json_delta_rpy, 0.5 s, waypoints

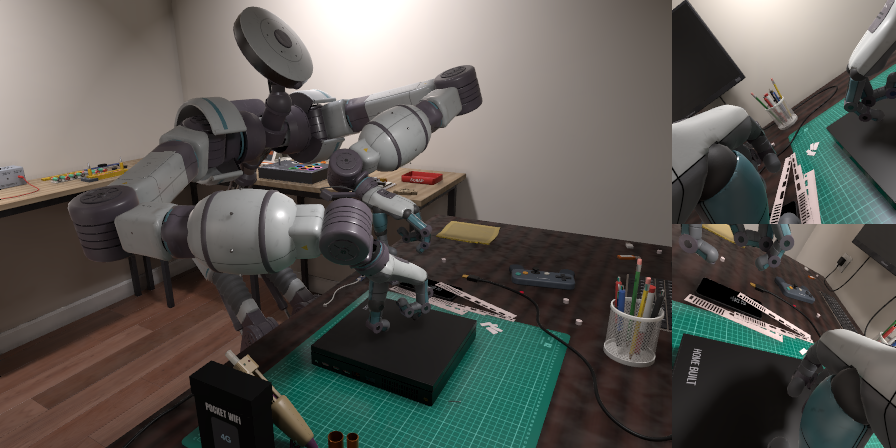R 788 -235 806, 2 4 -100, 28 96 5, 32, tips 24 22 136, 24 94 138, 9 55 93. L 668 -52 864, 32 7 -95, -93 -16 -32, 32, tips 24 -22 136, 24 -94 138, 9 -54 93. Base. Camera 1271 -886 1273, -67 67 -31, 72 70 -3

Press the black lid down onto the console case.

{"right": {"position": {"x": 0.3, "y": 0.7, "z": -2.5}, "rotation": {"roll": 0.2, "pitch": 0.1, "yaw": 0.1}, "thumb": {"thumb_x": -0.3, "thumb_y": 0.4, "thumb_z": 0.3}, "index": {"index_x": -0.1, "index_y": -0.3, "index_z": -0.1}, "middle": {"middle_x": 0.0, "middle_y": -0.3, "middle_z": -0.8}}, "left": {"position": {"x": -0.2, "y": -0.3, "z": -0.4}, "rotation": {"roll": -0.1, "pitch": 0.0, "yaw": 0.2}, "thumb": {"thumb_x": 0.1, "thumb_y": -0.3, "thumb_z": 0.0}, "index": {"index_x": -0.1, "index_y": -0.6, "index_z": 0.5}, "middle": {"middle_x": 0.0, "middle_y": 0.0, "middle_z": 0.1}}, "base": {"forward": 0.0, "left": 0.2, "turn_left": 0.0}}
